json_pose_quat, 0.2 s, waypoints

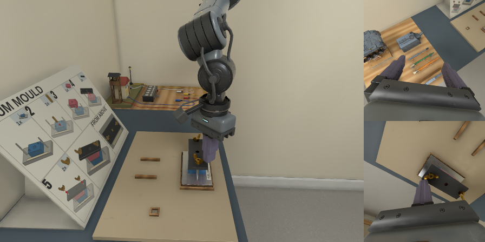R 334 -149 106, 0 0 -100, 68 -73 0, 0. L 358 389 248, 57 -35 -74, -64 -75 -14, 94. Base. Camera 396 308 432, 2 -89 -45, -100 -3 2
{"right": {"position": [0.334, -0.149, 0.106], "rotation": [0.002, 0.930, 0.367, 0.001], "gripper": 0.000}, "left": {"position": [0.358, 0.389, 0.248], "rotation": [0.062, 0.866, -0.345, 0.356], "gripper": 0.094}, "base": [0.000, 0.000, 0.000]}

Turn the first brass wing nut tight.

{"right": {"position": [0.357, -0.132, 0.106], "rotation": [0.002, 0.931, 0.365, 0.001]}}
